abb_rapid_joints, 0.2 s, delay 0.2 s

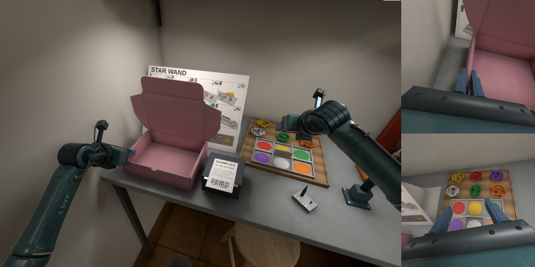R joints 32 49 -22 108 28 -79 -139, 571 -367 963, 71 -18 -69, -25 -97 0, 75. L joints 24 18 -12 96 -148 66 -9, 606 192 879, 70 -32 -64, -41 -91 0, 9. Torso joints 387. Base. Head -6 38. Camera 115 -9 1328, 78 -8 -62, -11 -99 0
T_ROB_R: MoveAbsJ [31.8,48.7,-22.1,107.8,28.4,-78.8,-138.8], vmax, fine, tool0;
T_ROB_R: g_MoveTo 75.0;
T_ROB_L: MoveAbsJ [24.2,18.2,-12.3,96.1,-148.3,65.9,-9.5], vmax, fine, tool0;
T_ROB_L: g_MoveTo 9.3;
Set_torso [387.1];
Set_base [0.0,0.0,0.0];
Set_head [-6.1,38.0];

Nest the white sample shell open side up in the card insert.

T_ROB_L: MoveAbsJ [21.4,18.6,-11.8,100.2,-150.2,66.8,-6.8], vmax, fine, tool0;
T_ROB_L: g_MoveTo 0.0;
Set_base [-0.2,-0.1,0.0];
